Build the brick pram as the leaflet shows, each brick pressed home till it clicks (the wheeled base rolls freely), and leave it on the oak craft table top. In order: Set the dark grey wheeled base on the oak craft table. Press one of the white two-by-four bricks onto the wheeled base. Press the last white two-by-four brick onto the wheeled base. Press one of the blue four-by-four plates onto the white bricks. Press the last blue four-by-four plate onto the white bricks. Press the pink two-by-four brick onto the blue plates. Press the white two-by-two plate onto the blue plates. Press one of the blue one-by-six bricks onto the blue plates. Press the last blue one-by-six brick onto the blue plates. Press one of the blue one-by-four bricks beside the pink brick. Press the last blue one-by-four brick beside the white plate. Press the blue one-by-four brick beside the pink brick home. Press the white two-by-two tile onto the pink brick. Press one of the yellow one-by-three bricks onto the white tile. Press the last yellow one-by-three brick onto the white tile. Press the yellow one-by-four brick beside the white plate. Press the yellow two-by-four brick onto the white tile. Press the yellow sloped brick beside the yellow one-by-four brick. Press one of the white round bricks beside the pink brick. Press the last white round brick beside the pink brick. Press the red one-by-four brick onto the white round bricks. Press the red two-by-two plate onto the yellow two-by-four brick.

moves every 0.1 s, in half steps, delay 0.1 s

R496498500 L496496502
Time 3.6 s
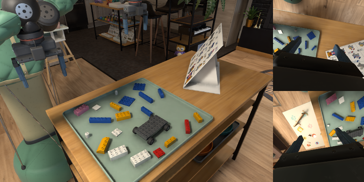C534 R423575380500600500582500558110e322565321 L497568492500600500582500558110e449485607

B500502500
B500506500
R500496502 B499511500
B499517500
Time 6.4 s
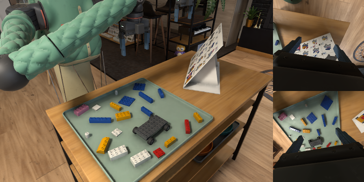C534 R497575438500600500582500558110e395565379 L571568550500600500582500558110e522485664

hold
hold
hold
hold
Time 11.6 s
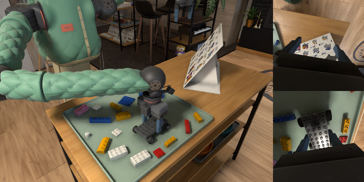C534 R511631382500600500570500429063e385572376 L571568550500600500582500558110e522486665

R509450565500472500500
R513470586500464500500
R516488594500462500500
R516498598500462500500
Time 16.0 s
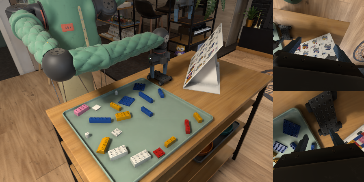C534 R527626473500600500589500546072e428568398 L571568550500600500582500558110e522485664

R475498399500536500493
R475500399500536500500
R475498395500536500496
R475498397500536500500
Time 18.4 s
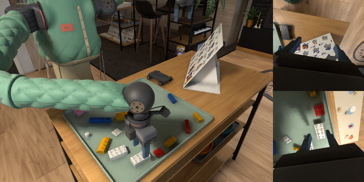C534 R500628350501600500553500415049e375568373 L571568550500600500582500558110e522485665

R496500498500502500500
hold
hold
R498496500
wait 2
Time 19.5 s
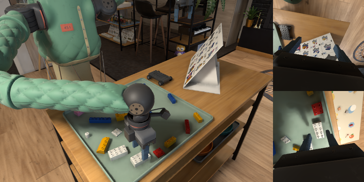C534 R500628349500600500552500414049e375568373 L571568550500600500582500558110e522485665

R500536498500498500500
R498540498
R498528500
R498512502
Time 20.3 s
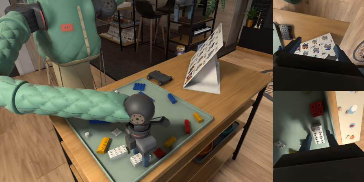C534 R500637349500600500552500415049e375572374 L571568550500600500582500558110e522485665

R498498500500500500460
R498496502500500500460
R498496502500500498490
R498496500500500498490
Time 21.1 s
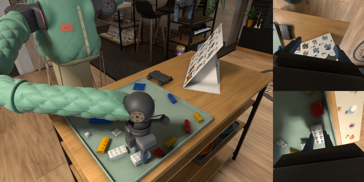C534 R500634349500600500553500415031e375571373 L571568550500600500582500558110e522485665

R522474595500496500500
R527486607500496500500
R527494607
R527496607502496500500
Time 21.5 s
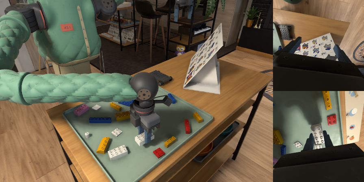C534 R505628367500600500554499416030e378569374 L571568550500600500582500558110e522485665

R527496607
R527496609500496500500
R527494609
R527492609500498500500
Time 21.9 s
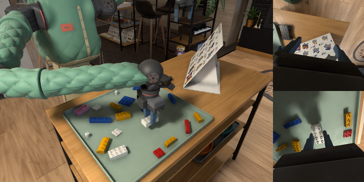C534 R511628389500600500556500417030e384571376 L571568550500600500582500558110e522485665

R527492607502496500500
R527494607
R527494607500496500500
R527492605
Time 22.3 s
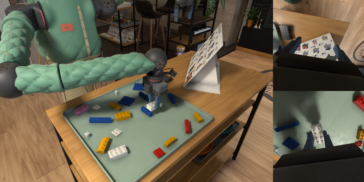C534 R517627413500600500558500418030e395572380 L571568550500600500582500558110e522485665

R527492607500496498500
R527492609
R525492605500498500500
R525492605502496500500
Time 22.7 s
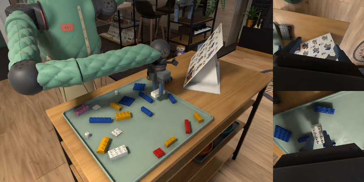C534 R523626435501600500560499420030e407573385 L571568550500600500582500558110e522485664

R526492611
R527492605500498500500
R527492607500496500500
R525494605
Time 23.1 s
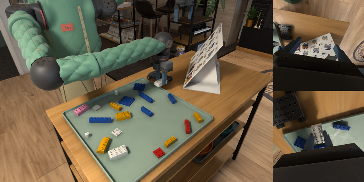C534 R529625458500600500562500421030e420573394 L571568550500600500582500558110e522485664

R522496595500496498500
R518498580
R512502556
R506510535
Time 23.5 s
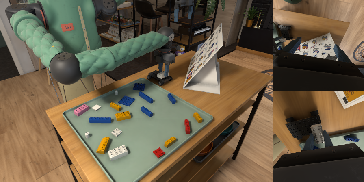C534 R534625478500600500564500423030e433574403 L571568550500600500582500558110e522485664

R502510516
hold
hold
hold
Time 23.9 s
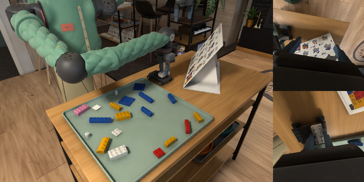C534 R536627483500600500564500423030e435575406 L571568550500600500582500558110e522485664

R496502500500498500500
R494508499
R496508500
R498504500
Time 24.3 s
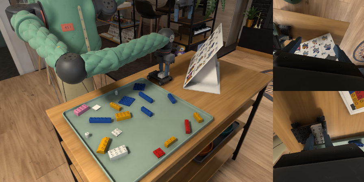C534 R535628483500600500564500423030e435576406 L571568550500600500582500558110e522485664

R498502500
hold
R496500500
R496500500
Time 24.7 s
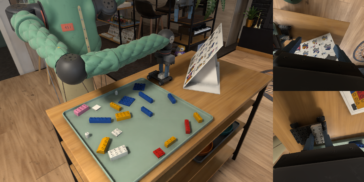C534 R535629483500600500564500423030e435576406 L571568550500600500582500558110e522485664

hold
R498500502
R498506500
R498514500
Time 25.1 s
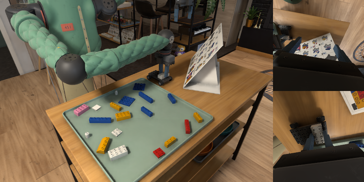C534 R535630483500600500564500423030e435577406 L571568550500600500582500558110e522485664

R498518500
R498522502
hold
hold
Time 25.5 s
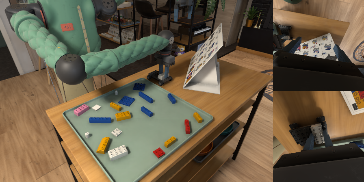C534 R535630483501600500564500423031e435577406 L570568550500600500582500558110e523485664

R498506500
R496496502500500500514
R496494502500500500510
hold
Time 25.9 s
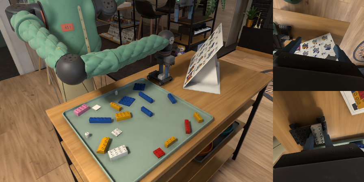C534 R536630483500600500564500423030e435577406 L571569550500600500582500558110e523486664

hold
R496490502
R498470500
R495452491
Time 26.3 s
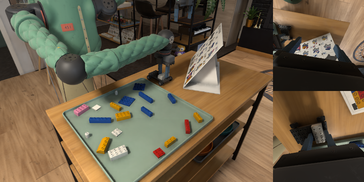C534 R535629483500600500564500423041e435576405 L571568550500600500582500558110e522485664

R480454460500502500500
R464468426500506500500
R454484405500506500500e439500451
R453494396500506500503e435506453
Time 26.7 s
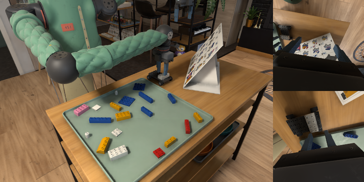C534 R531621472501600500562500422041e429572400 L571568550500600500582500558110e522485664

R453502398500506502500
R453502398500506502500
R452502400500506500500
R454502401500506500500
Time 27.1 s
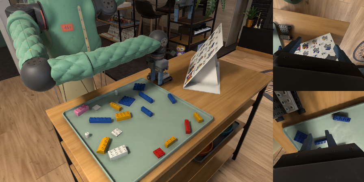C534 R521622450500600500559500419044e413572389 L571568550500600500582500558110e522485664

R454502401500506500500
R453500398500506500503
R451502396500506500500
R453502398500506500500
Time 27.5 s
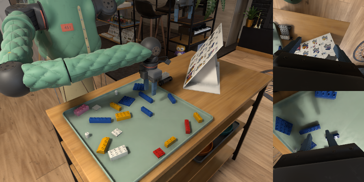C534 R512623428500600500555500417046e396572380 L571568550500600500582500558110e522485664

R453502396500506500500
R454502401498506500500
R454502401498506500500
R452502400500506500500
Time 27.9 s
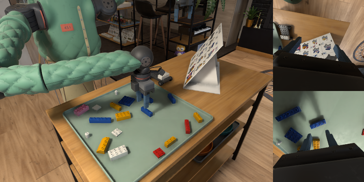C534 R502624406500600500551500414047e381571375 L571568550500600500582500558110e522485665

R451502398500506500500
R451502396500506500500
R455502399500506500500
R453502398500506500500
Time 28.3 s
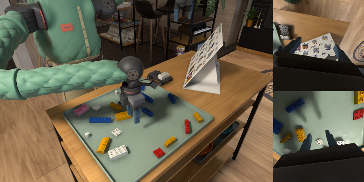C534 R492625384500600501548500412047e367570372 L571568550500600500582500558110e522485665

R454502403498506500500
R456502405498506500500
R464504422500504500500
R469506436500504500500
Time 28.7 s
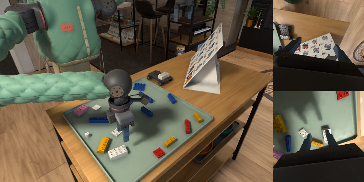C534 R483626363500600500544500410047e357569370 L571568550500600500582500558110e522486665

R478508457
R485510472498502500500
R493506489
hold
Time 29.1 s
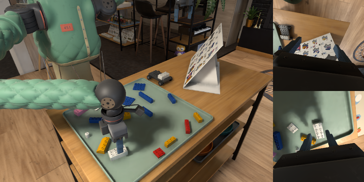C534 R480628355500600500542500409047e354570370 L571568550500600500582500558110e522486665

R498498502
hold
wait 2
R498516500
R498536500500498500500
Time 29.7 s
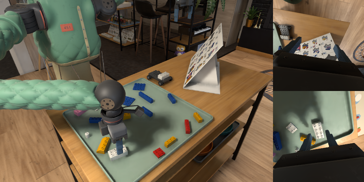C534 R480629355500600500542500409047e354570370 L571568550500600500582500558110e522486665

R496540500
R496526500
R496514500
hold
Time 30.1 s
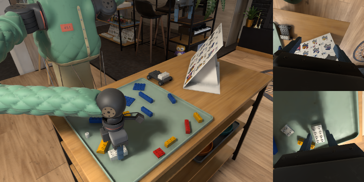C534 R480636355500600500543500410047e354573371 L571568550500600500582500558110e522486665

hold
R498496502500500500460
R498498500500500500460
R498498500500500500460
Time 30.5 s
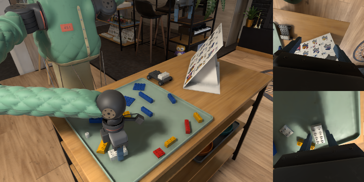C534 R479637355500600500543500410046e354574371 L571568550500600500582500558110e522486665

R498498500500500500490
R498494502500500500490
R499478508500500500490
R504460519500498500500
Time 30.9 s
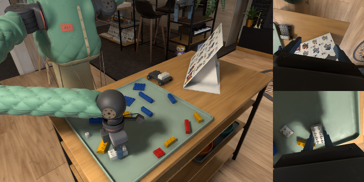C534 R480636355500600500543500410031e354574371 L571568550500600500582500558110e522486665

R515456550
R526468581500496500500
R530480600500494500500
R531486606500494500500
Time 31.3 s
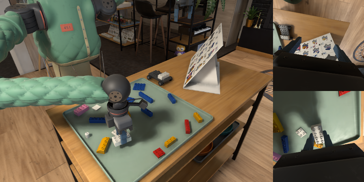C534 R484629367500600500545500411030e356571371 L571568550500600500582500558110e522486665

R531490604502494500500
R531490602502494498500
R531490604
R531490602500496500500e559502510
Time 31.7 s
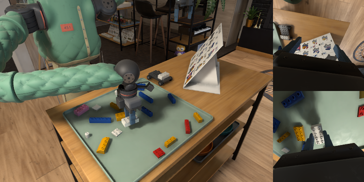C534 R491627389500600500549500413030e364572372 L571568550500600500582500558110e522486665

R533490604500494500500
R533488606500494500500
R529490602500494500500
R530490600
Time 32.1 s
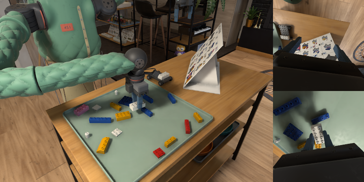C534 R498626412500600500552500415030e376572374 L571568550500600500582500558110e522485664

R531490604502496500500
R533490606502494500500
R531490604500494500500
R531490604500494498500
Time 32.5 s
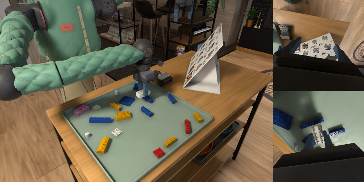C534 R505624433500600500555500417030e390573378 L571568550500600500582500558110e522485664

R531488606500494498500
R531490602500496500500
R531490604500496500500
R531490602502494500500
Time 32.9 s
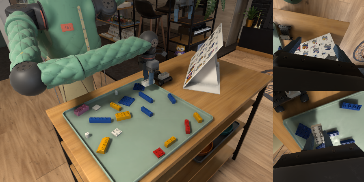C534 R513623456500600500558500419030e406574385 L571568550500600500582500558110e522485664

R531492604502494498500
R531496604500494498500
R530500600
R528504598500496500500
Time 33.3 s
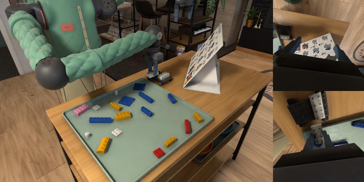C534 R520622478500600500561500421030e421575394 L571568550500600500582500558110e522485664

R524510579500496500500
R517514562500496500500
R510514541
R504514523
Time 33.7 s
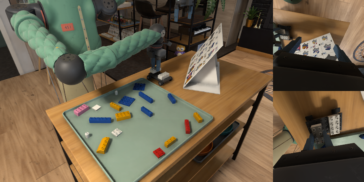C534 R525625493500600500564500423030e434576405 L571568550500600500582500558110e522485664

R501508508
hold
R498498502
hold
hold
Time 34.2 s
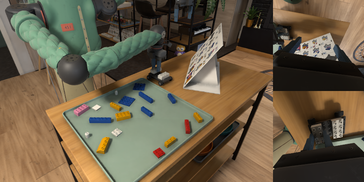C534 R525627495500600500563500423030e436577407 L571568550500600500582500558110e522485664

hold
R496502500500498498500
R496506498
R498506498500498500500
R498504500
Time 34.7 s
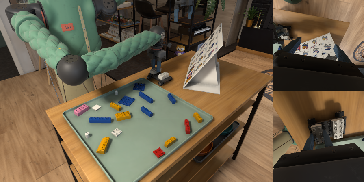C534 R525628495501600500564500423030e435578406 L571568550500600500582500558110e522485664

hold
R496500502
R496500500
hold
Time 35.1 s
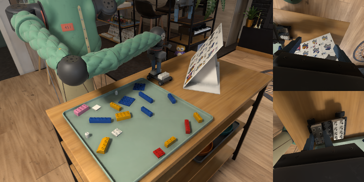C534 R525629495500600500565500424030e435578406 L571568550500600500582500558110e522485664

R498500500
R500502502
R498506502
R498514502
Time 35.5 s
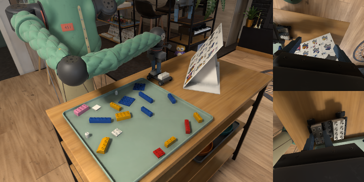C534 R525629495500600500565500424030e435579406 L571568550500600500582500558110e522485664

R498518502
R498522502
hold
hold
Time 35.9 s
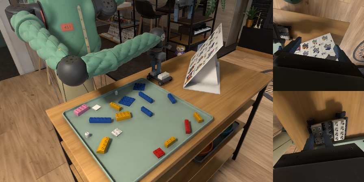C534 R525630495500600500565500424031e435579407 L570568550500600500582500558110e523485664

hold
hold
hold
hold
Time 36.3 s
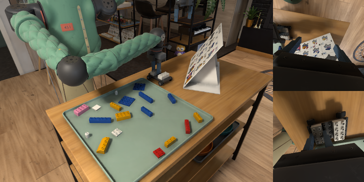C534 R525630495500600500565500424031e435579407 L571568550500600500582500558110e523485664

R498506502
R498496502500500500514
R498494502500500500510
hold
hold
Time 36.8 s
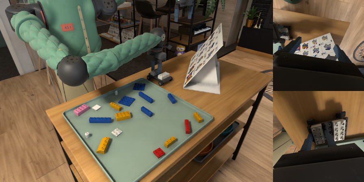C534 R526630495500600500564500424045e435579407 L571568550500600500582500558110e523486664

R496492500
R496474500
R494456497500496500507
R482456484500484500500
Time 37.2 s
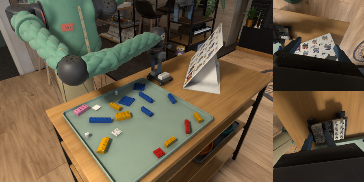C534 R525628495500600500565500424040e435578406 L571568550500600500582500558110e522485664

R465468466500472500523
R453486453500464500500
R449502448500464500516
R447508446500464500500
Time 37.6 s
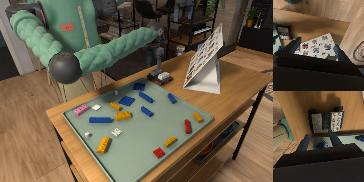C534 R519622489500600500577500436063e429573400 L571568550500600500582500558110e522485664

R447508448500464500500
R449508450500464500500
R449510450500464500500
R451510453500466500500
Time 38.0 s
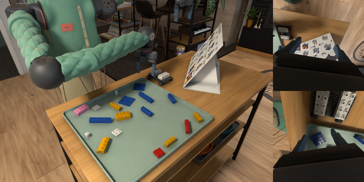C534 R509624478501600500591500459080e417572391 L571568550500600500582500558110e522485664

R457512455500468502500
R469514471500476502500
R482514484500486500500
R490508495500494500500
